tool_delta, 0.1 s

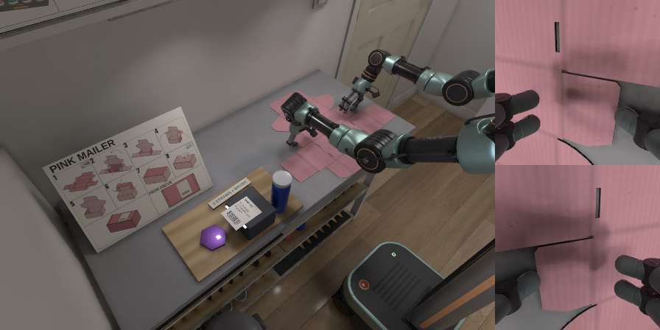R 438 887 1084, -36 91 -20, -69 -41 -60, 61, tips 0 -40 139, 12 39 140, -12 39 140. L 226 887 912, 28 91 32, -72 41 -55, 62, tips 0 40 139, 12 -39 140, -12 -39 140. Base. Camera 913, 0 76 65, 100 0 0

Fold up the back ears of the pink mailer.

R501506506499500500503t500497501i500500500m500500500 L501494505501500500502t500502501i500500500m500500500 B500500500
